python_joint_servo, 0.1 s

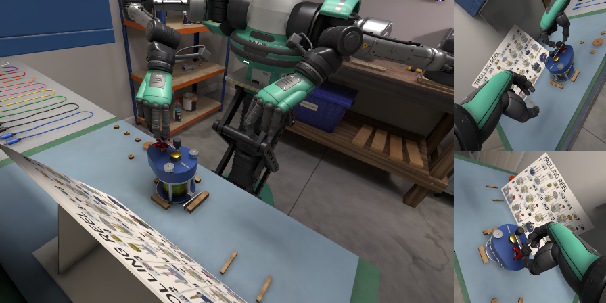R joints 90 39 -92 105 63 -55 37, 514 -21 199, 2 0 -100, 80 60 1, 29, tips 15 24 124, 24 69 125, 6 69 125, -10 41 63, -21 39 58. L joints 91 80 -82 128 79 -57 21, 439 210 262, 2 -2 -100, -86 51 -3, 33, tips 15 -23 124, 23 -71 126, 6 -71 125, -10 -40 66, -21 -39 60. Torso joints 292. Base. Camera 857 358 525, -70 -38 -60, -56 82 12
right.servo_j([1.573, 0.682, -1.599, 1.837, 1.100, -0.964, 0.649])
right.gripper.move(0.029)
right.move_thumb(0.015, 0.024, 0.124)
right.move_index(0.024, 0.069, 0.125)
right.move_middle(0.006, 0.069, 0.125)
right.move_ring(-0.010, 0.041, 0.063)
right.move_little(-0.021, 0.039, 0.058)
left.servo_j([1.584, 1.395, -1.433, 2.237, 1.384, -0.999, 0.369])
left.gripper.move(0.033)
left.move_thumb(0.015, -0.023, 0.124)
left.move_index(0.023, -0.071, 0.126)
left.move_middle(0.006, -0.071, 0.125)
left.move_ring(-0.010, -0.040, 0.066)
left.move_little(-0.021, -0.039, 0.060)
torso.move(0.292)
base.move(0.000, 0.000, 0.000)

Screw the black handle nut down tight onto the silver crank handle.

right.servo_j([1.563, 0.698, -1.581, 1.718, 1.489, -0.848, 0.009])
right.move_thumb(0.015, 0.025, 0.124)
right.move_index(0.023, 0.068, 0.125)
right.move_middle(0.006, 0.068, 0.125)
right.move_ring(-0.010, 0.041, 0.065)
right.move_little(-0.021, 0.039, 0.059)
left.servo_j([1.583, 1.394, -1.434, 2.236, 1.383, -0.999, 0.369])
left.gripper.move(0.034)
left.move_index(0.023, -0.072, 0.126)
left.move_little(-0.021, -0.039, 0.059)
